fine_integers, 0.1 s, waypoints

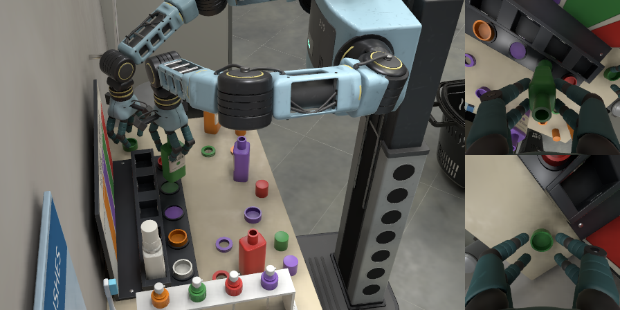R 585 -130 842, 1 0 -100, 59 80 1, 39, tips 19 -28 131, 19 27 131, -19 27 131, -19 -27 131. L 467 51 937, 0 0 -100, 56 -83 0, 30, tips 19 23 130, 19 -24 131, -19 -24 130, -19 23 131. Base. Camera 460 1059 1789, -10 -75 -66, -99 13 0
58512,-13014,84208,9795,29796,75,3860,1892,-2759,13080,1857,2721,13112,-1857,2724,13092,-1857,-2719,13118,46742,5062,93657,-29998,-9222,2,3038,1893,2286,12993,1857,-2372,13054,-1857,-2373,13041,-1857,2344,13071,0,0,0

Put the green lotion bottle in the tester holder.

58518,-12956,84251,9794,29796,70,3840,1892,-2765,13076,1857,2662,13143,-1857,2671,13123,-1857,-2669,13149,51510,5537,94610,-25206,-18758,-93,1599,1870,558,12372,1857,419,11889,-1857,393,11952,-1857,-498,11904,-10,-38,-1
